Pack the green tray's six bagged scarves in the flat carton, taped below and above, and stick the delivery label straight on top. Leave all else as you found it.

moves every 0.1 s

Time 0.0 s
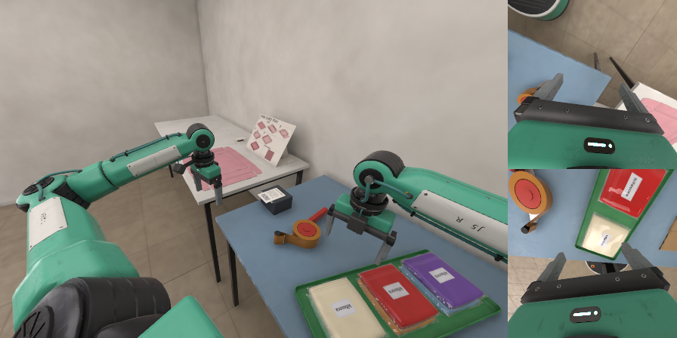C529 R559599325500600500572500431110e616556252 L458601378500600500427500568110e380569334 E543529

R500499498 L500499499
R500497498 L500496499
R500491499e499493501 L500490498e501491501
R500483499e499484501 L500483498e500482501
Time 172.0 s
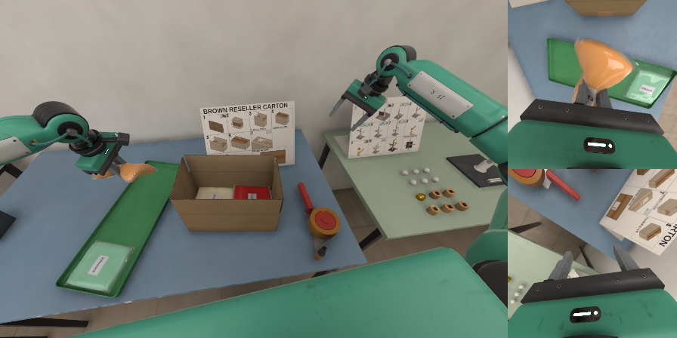C549 R577595387473595513423470556080e637565301 L399609342504598519488519403015e342549255 E489549

L541452504507498498500
L541453504508498498500
L542455504508498498500
L546461503506498498500
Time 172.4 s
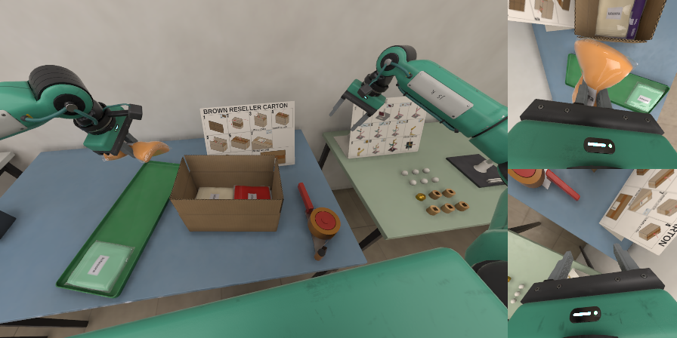C549 R577595387473595513423470556080e638565301 L417589344505595530492530405015e345542262 E489549

L550472503503498498500e521481533
L554491503499498499500e527486541
L558506503496498500500e533493547
L560514502494498500500e538496548
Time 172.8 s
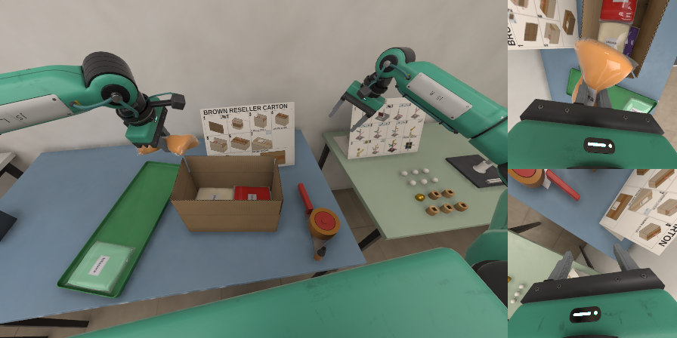C549 R577597387473595513423470556080e638565301 L442588345505596527495528404015e357537279 E489549

L559513502495498501500
L558513501495497503500
L552511500496497504500
L531507500
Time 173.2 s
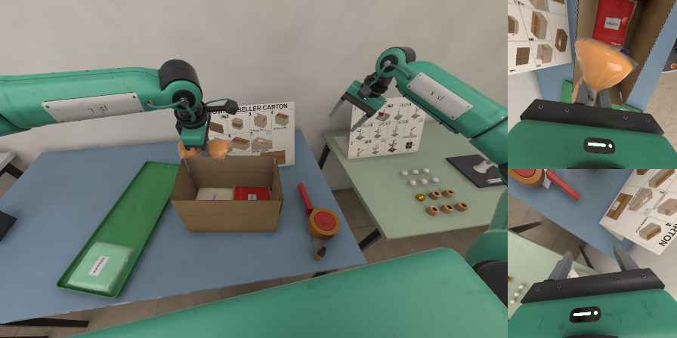C549 R577597387472595513423470556080e637565300 L465594346500598521498521402015e377535297 E489549

L509501499
hold
hold
L499499499
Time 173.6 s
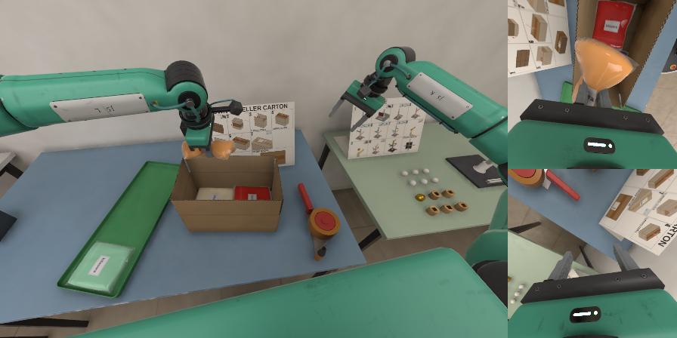C549 R577596387473595514423470556080e638565301 L466594346500598521498521402015e379535299 E489549

hold
hold
L499499499
L499499499
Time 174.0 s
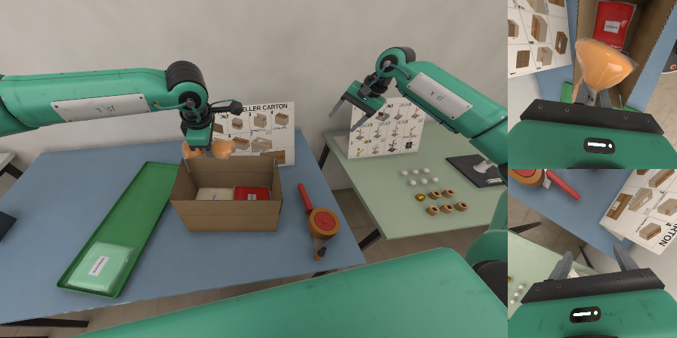C549 R577596387472595513423470556080e637565300 L466594346500598521498521402015e379535299 E489549

hold
hold
hold
hold
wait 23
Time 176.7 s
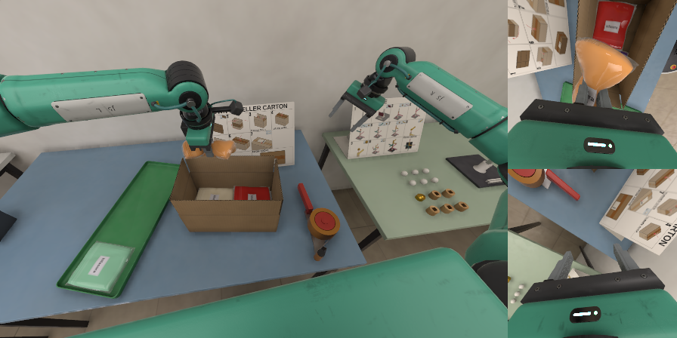C549 R577596387472595513423470556080e637565300 L466594346500598521498521402015e379535299 E489549

L499518498
L499538498
L499547499e503523506
L499545499e503521505
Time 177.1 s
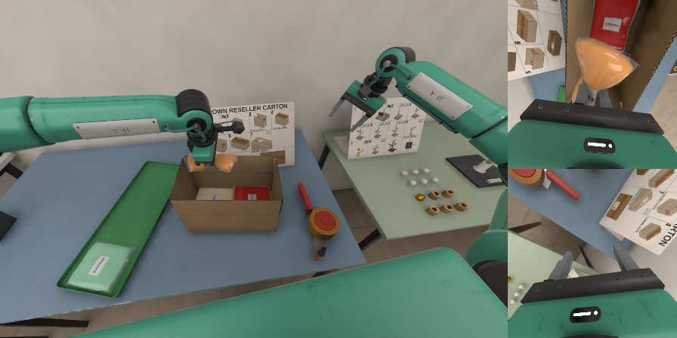C549 R577596387472595513423470556080e637565300 L466610346500598521498521402015e380542301 E489549

L499545498
L497544498
L492544498
L486542499
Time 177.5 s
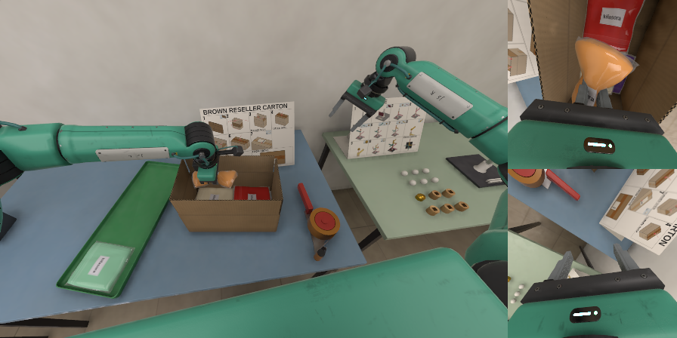C549 R577596387472595513423470556080e637565300 L464630346500598521498521402015e379552302 E489549

L484540498
L486537497
L490531497
L494526496e502513500
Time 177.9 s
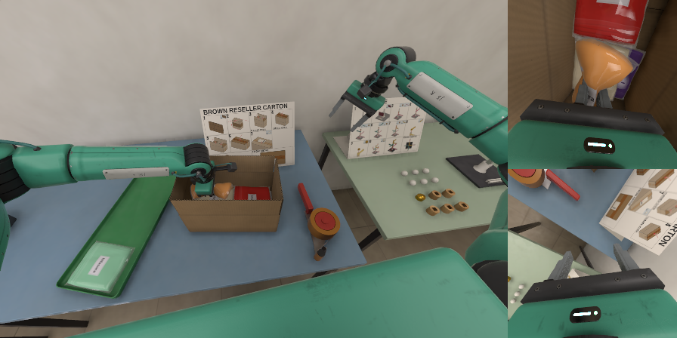C549 R577596387472595513423470556080e637565300 L459645345500598521498521402015e377562299 E489549

L496524495e502512500
L496523495499500500540e502512500
L497514496497500500540
L498504496494500500540
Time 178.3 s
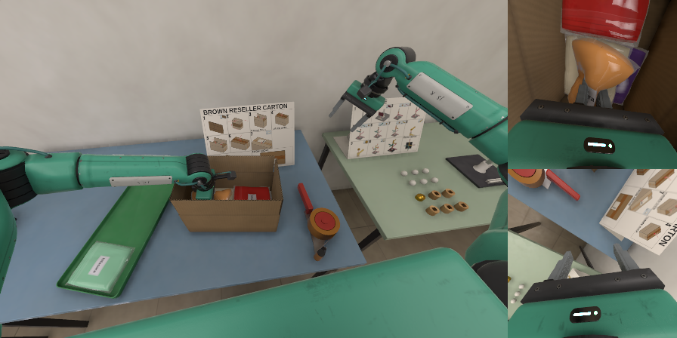C549 R577596387472595513423470556080e637565301 L458653344500598518498518402015e377566300 E489549

L499499497492500500540
L500498497492500500540
L499499498495499500540
L499499498498500500540
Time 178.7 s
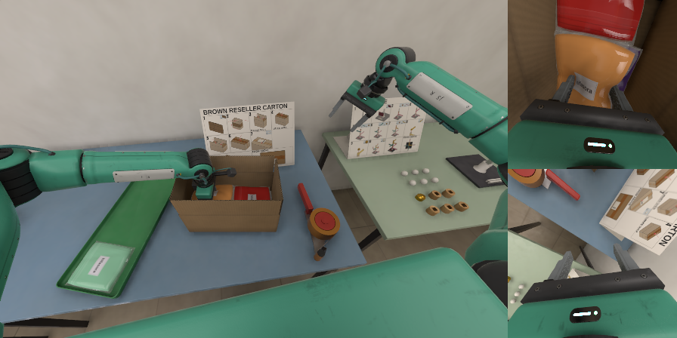C549 R577597387472595513423470556080e637565300 L458653343500600509498508400078e378566300 E489549

L500498498500500500536
hold
hold
L499497499
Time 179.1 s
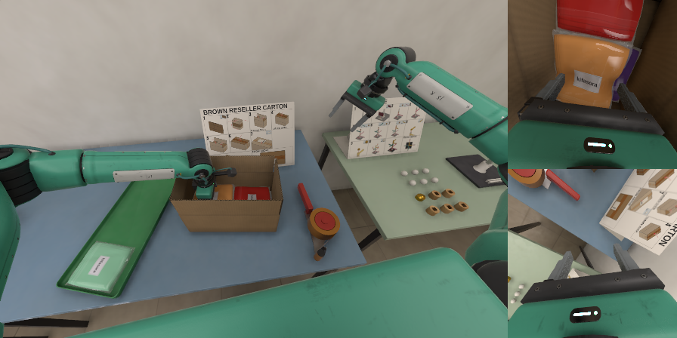C549 R577596387472595513423470556080e637565300 L458653343500600509498509400103e378566300 E489549

L500484499
L502468499
L503452499
L504442499
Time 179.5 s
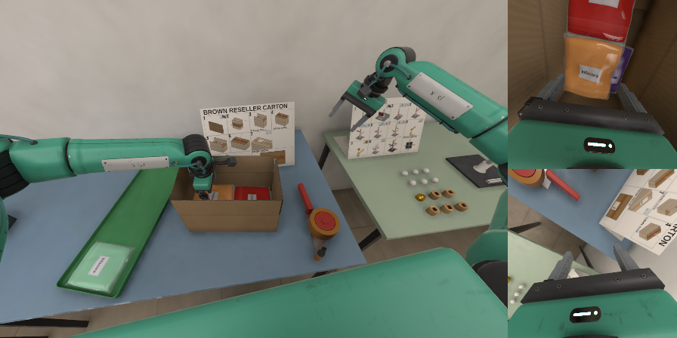C549 R577596387472595513423470556080e637565300 L459637343500600509498509400103e377559300 E489549

L504438499e500466500
L504438499500500500506e501465499
L502438498500501500500
L495442495501502500500
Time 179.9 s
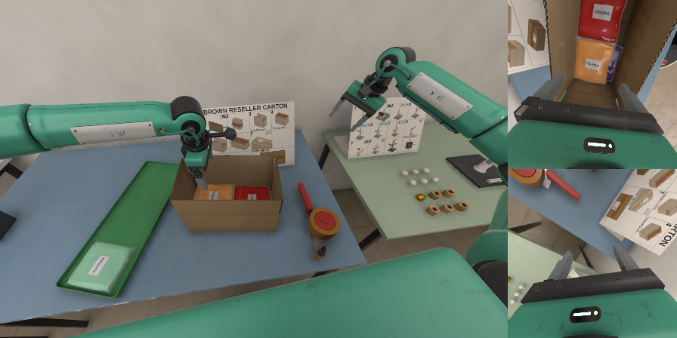C549 R577596387472595513423470556080e637565300 L460610343500600509498509400109e376544299 E489549

L474455489503505501500
L453472480506508501500
L443481476508508501500e452495452
L441485475508507501500e454497446
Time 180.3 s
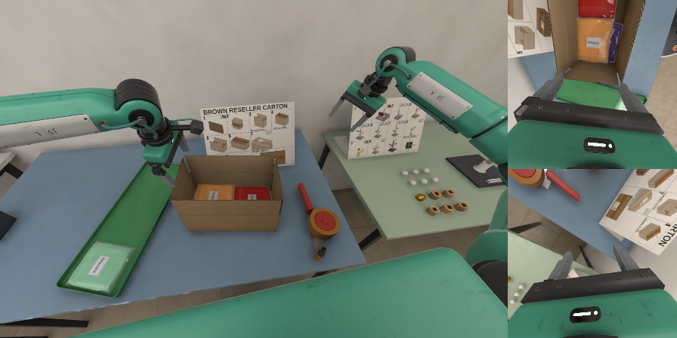C549 R577596387472595513423470556080e638565301 L441598335500598519487519403109e361538284 E489549

L442490475506505501500e457501442
L444498476504504501500
L450517478500504501500
L456538479495504500500
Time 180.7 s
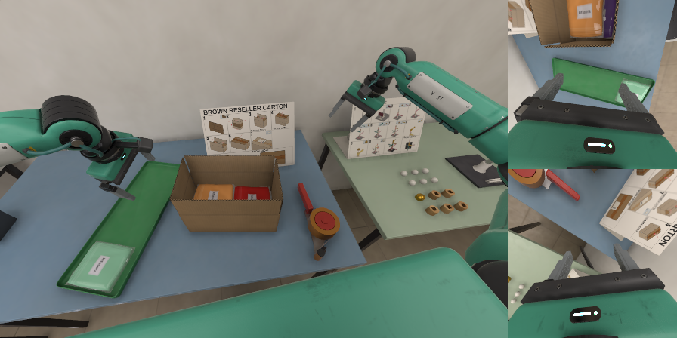C549 R577596387472595514423470556080e637565301 L418601326501597522480522404109e344542260 E489549

L462549480492503500500
L464551481491502501500
L465551481490502501500e494516483
L465551481491502501500e495513484
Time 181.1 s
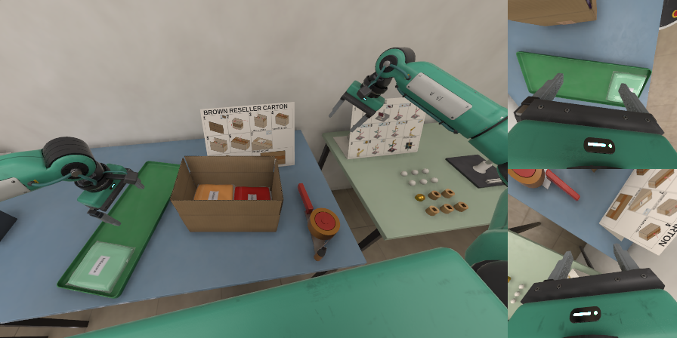C549 R577597387472595513423470556080e638565301 L403624318501600508476508403109e339552248 E489549

L466551481491502501500
L465551481491503501500
L465551482492503502500
L467547483493503502500
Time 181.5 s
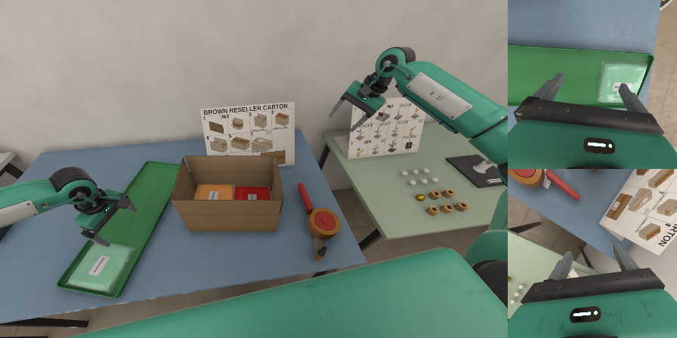C549 R577596387473595513423470556080e638565301 L388647310499600495472495404109e337558242 E489549

L480528489496502501500
L493509496
L500500499500500501500
hold
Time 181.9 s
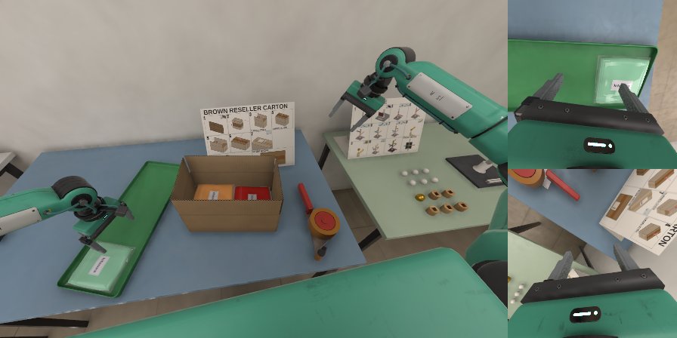C549 R577596387473595513423470556080e638565301 L384652309498600493471492405109e337560241 E489549

B500500502
B499502511
B499504526
L499499498 B498506538
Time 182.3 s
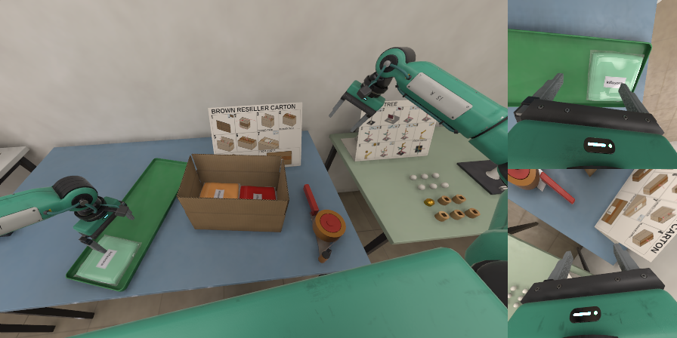C549 R577597387472595513423470556080e639565299 L384651309497600493471492405109e337560244 E489549

B498506538
B498504526
hold
hold
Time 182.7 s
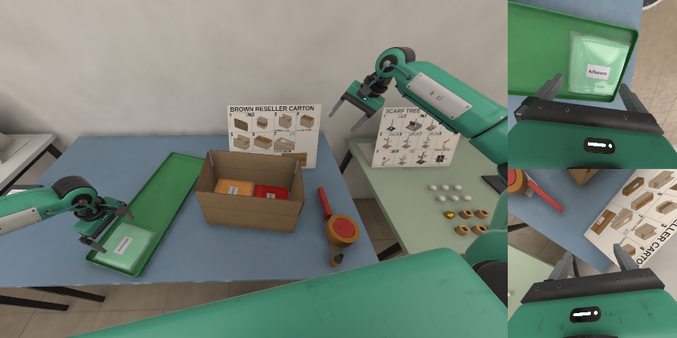C549 R577596387473595513423470556080e638565301 L384652309498600493471493405109e338560241 E489549

hold
hold
hold
hold
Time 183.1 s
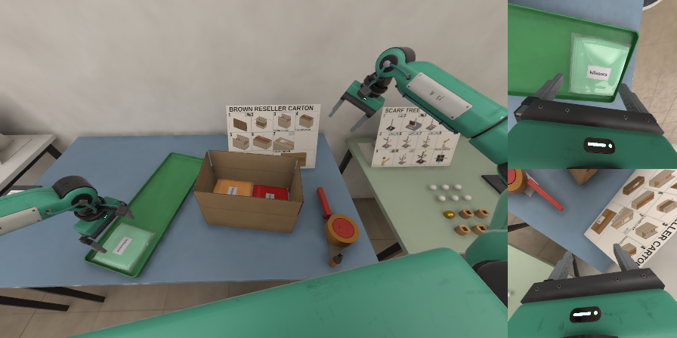C549 R577596387473595513423470556080e638565301 L384652309498600493471492405109e337560241 E489549

hold
hold
L500517499
L500535499
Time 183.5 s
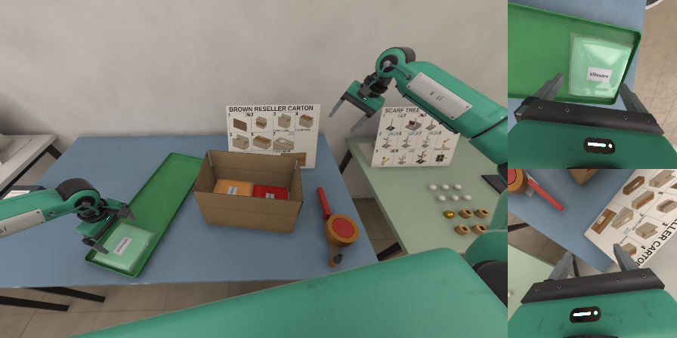C549 R577596387472595514423470556080e637565301 L384657309498600493471492405109e337561242 E489549

L499539498
L499531499
L500525499
L501520499
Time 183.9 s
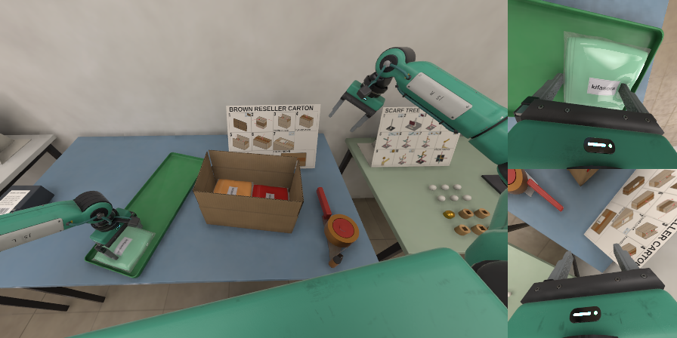C549 R577596387473595513423470556080e638565301 L384670308498600492471492405110e339566246 E489549

L500513499
L499507498501500500478
L498505495
L497505491501500499490
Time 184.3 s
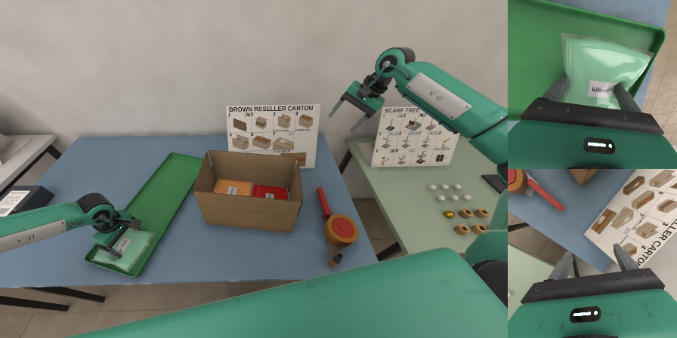C549 R577597387472595513423470556080e637565301 L383671308497600492471491405089e339567247 E489549

L497505488501500499490
L496505485501500500490
L496505485501500500490
L496504485501500499490e497497490
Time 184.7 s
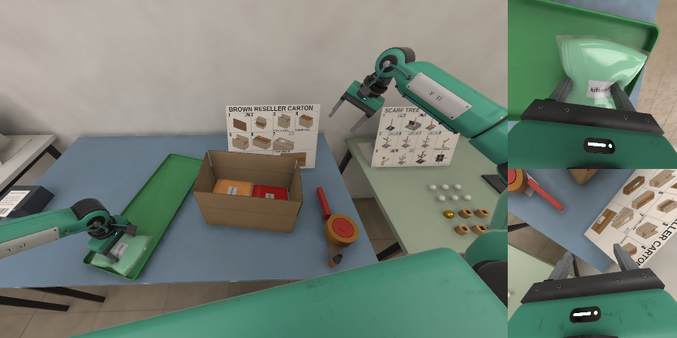C549 R577596387472595513423470556080e637565301 L382671303497600491471491405073e338567243 E489549

L496504487502500499490
L496504490502500499490
L497504492501500500490
L498504495501500500490
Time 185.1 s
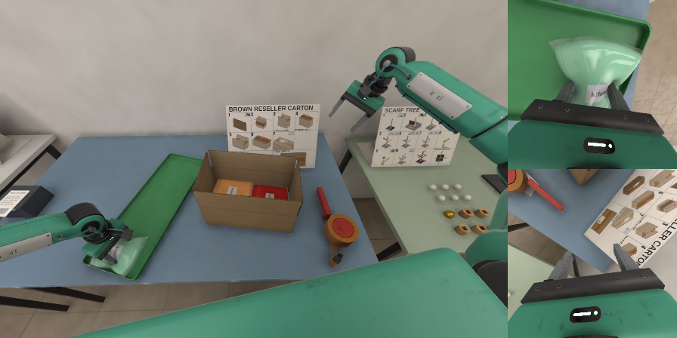C549 R577596387472595513423470556080e637565301 L381671300497600492470491405057e337566240 E489549

L499504497501500500490
L499504497501500499490
L499504498501500499490
L499505498501500500490
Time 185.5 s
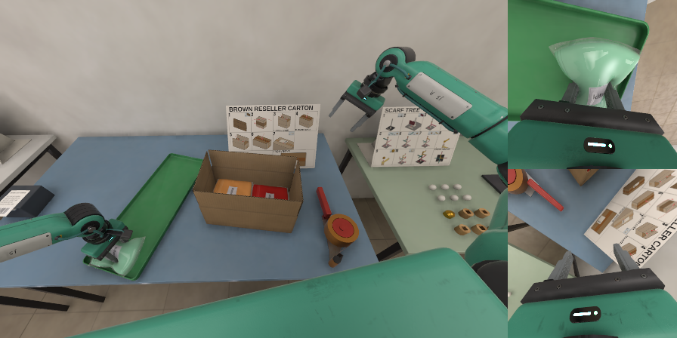C549 R577596387472595514423470556080e637565301 L381671300497600491471491405044e337566240 E489549

L499505499502500500490
L499504499502500499490
L500505500502500499490
L500505500502500500490
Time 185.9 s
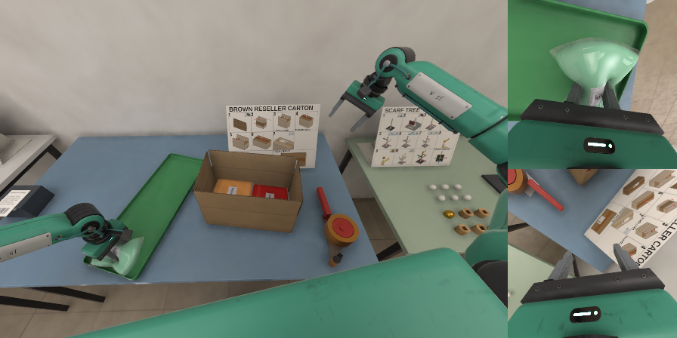C549 R577596387472595514423470556080e637565301 L381671299497600491471490405034e337566240 E489549

L500505500502500500490
L500505501502500499490
L500505501502500499490
L500505501503500499490
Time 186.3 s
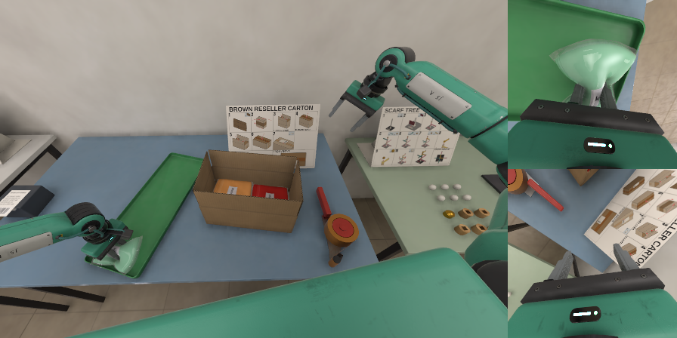C549 R577596387472595513423470556080e637565301 L381671299497599491471490405026e337566241 E489549

L500505500503500499490
L500505500502500499490
L500505500502500499490
L500505501502500499490
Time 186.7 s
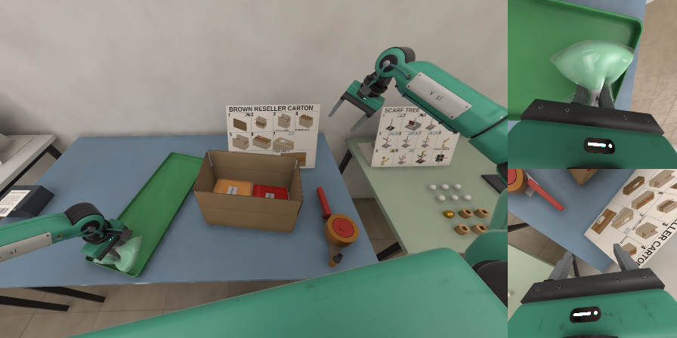C549 R577596387472595514423470556080e637565301 L381671299497600491471490405020e337566240 E489549

L500505500502500500490
L500505500502500500490
L500505500503500499491
L500505501503500499491
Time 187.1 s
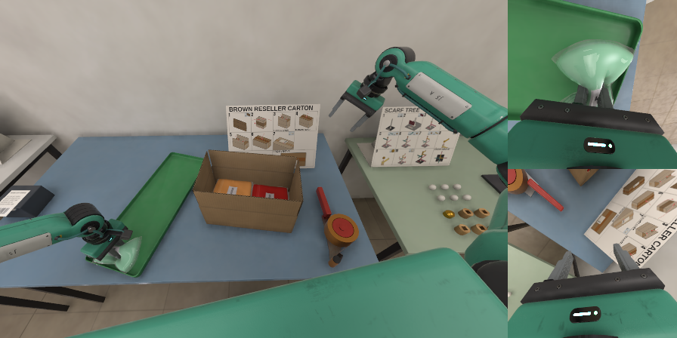C549 R577596387472595514423470556080e637565301 L381671299497600491471491405017e337566240 E489549

L500505501502500499491
hold
hold
hold
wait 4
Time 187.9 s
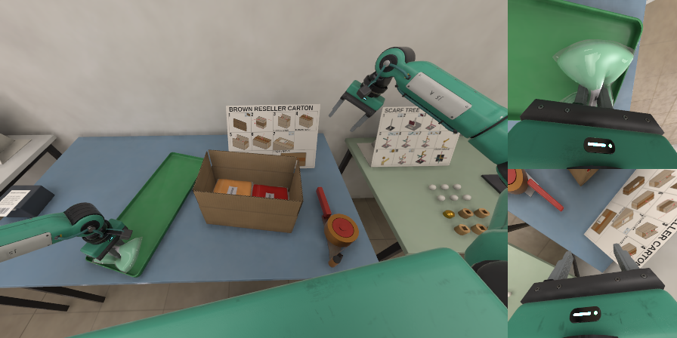C549 R577596387472595514423470556080e637565302 L381671299497600491471490405017e337566240 E489549

hold
L500495501
L501483502
L501468502
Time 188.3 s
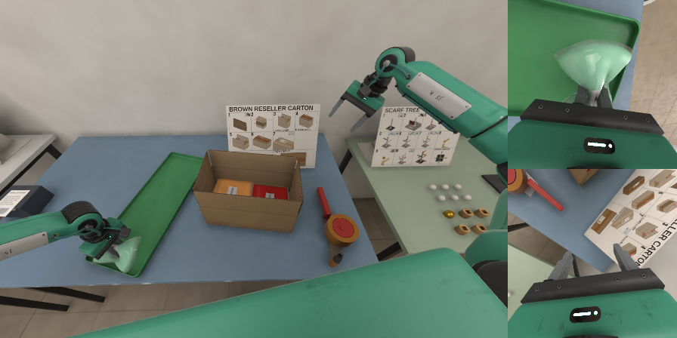C549 R577596387473595513423470556080e637565301 L381667300498600492471491405016e337564238 E489549

L501455502
L501445501
L502439502e497482488
L507439504500500500500e498483493
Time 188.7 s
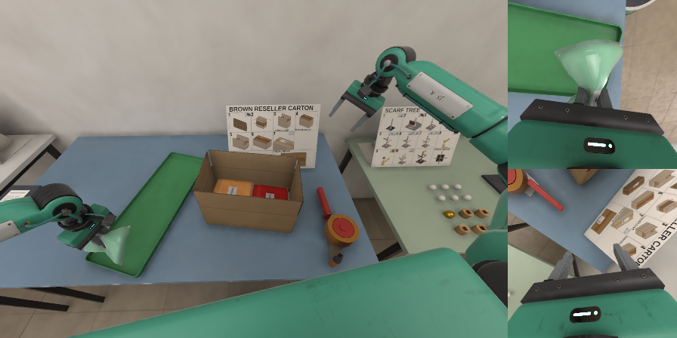C549 R577596387473595514423470556080e638565301 L382645301498600493471493405016e335558231 E489549

L515442507501501499500e499487500
L529449511503502497500e501490510
L542456515505503495500e503490522
L548460517506503494500e505488528
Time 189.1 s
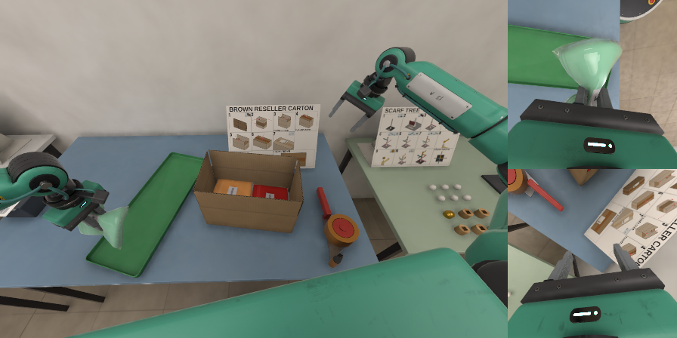C549 R577596387473595513423470556080e638565301 L393623306502600498468499405016e336553234 E489549

L550461517506503494500
L550461516505503495500
L549460516505503495500
L549461517504502495500
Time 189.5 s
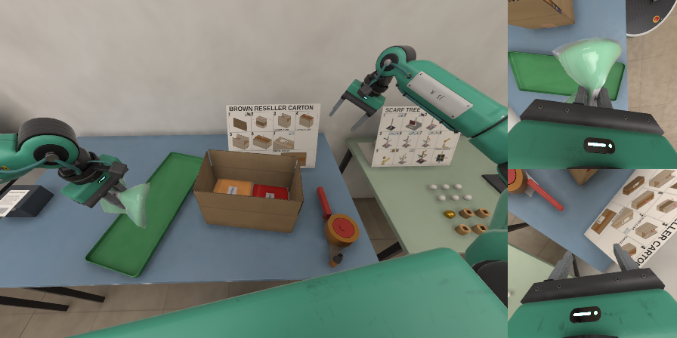C549 R577596387473595513423470556080e637565301 L415605313509599506464509407016e339547248 E489549

L549461517504502494500e517481540
L550462516503502494500e520478540
L551463516502501495500
L554472516499500495500
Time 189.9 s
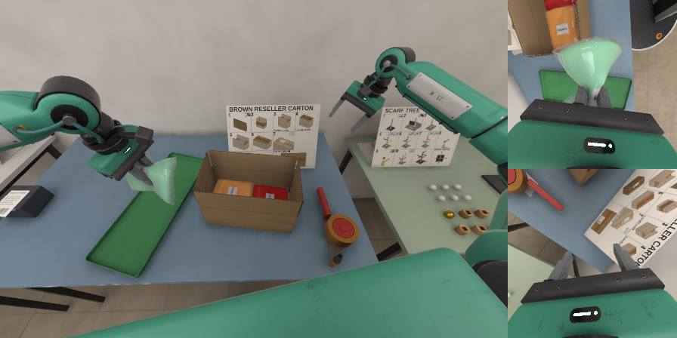C549 R577596387473595513423470556080e638565301 L437590321517598509463515408016e348538266 E489549

L557483517495499495500
L559495517491498495500e541493552
L559505516489496496500e546498551
L559509516488494497500e549502548
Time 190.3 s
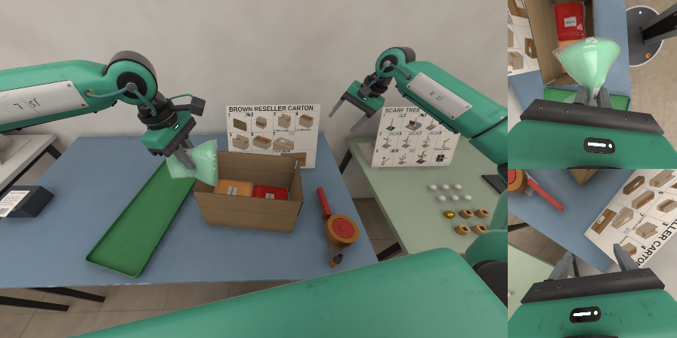C549 R577597387473595513423470556080e637565300 L462587328523597498467506406016e366535288 E489549

L559510516487493497500
L559509516488493499500
L558509516489492501500
L558509517490491503500
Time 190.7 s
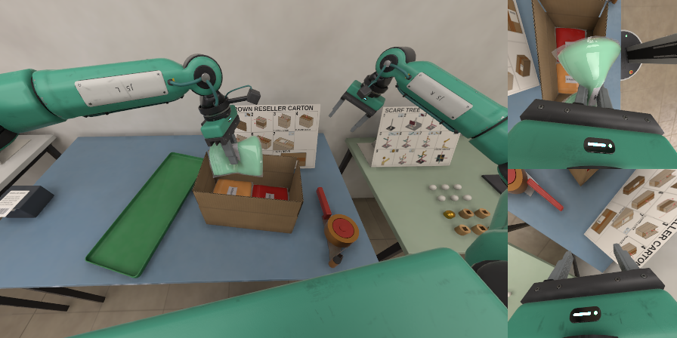C549 R577596387473595513423470556080e637565300 L489591335524595482478488403016e390537306 E489549

L554509516492491504500
L533506510496494503500e539501514
hold
L496499499500499499500
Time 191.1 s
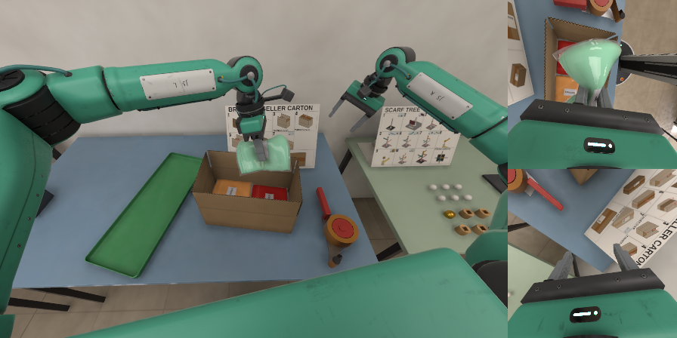C549 R576597386472595513423470556080e636565300 L504594339522595477487479403016e406538312 E489549

hold
hold
hold
hold
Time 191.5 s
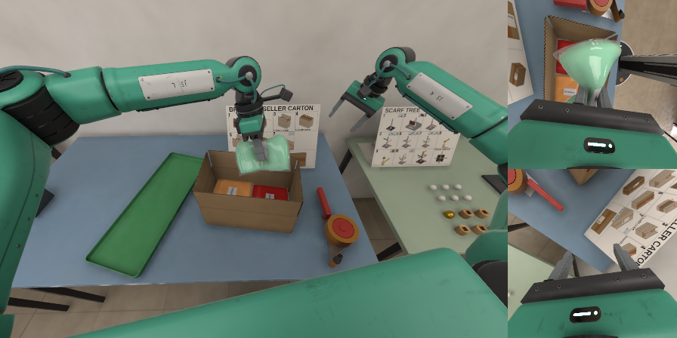C549 R577597387472595513423470556080e637565300 L504594340523594476487479403016e406538313 E489549

hold
hold
hold
hold
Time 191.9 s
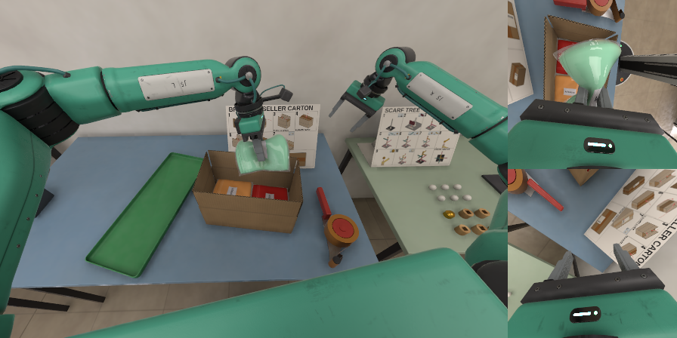C549 R577596387472595513423470556080e637565300 L504594340523595476487479403016e406538313 E489549

hold
hold
hold
hold
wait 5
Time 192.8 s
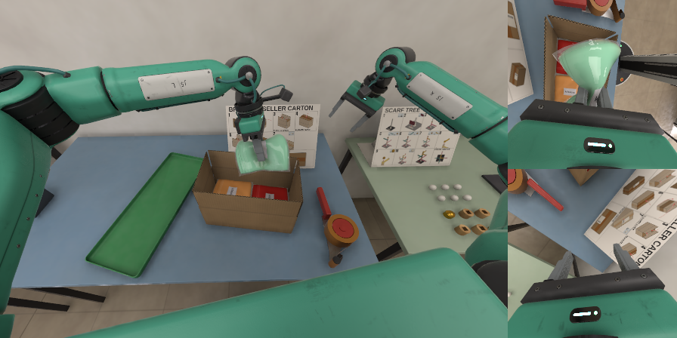C549 R577597387472595513423470556080e637565300 L504594340523595476487479403016e406538313 E489549

hold
hold
hold
hold
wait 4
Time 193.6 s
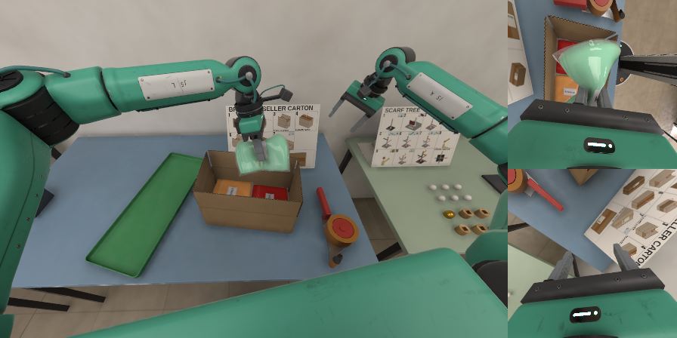C549 R577597387472595513423470556080e637565300 L504594340523595476487479403016e406538313 E489549

hold
hold
hold
hold
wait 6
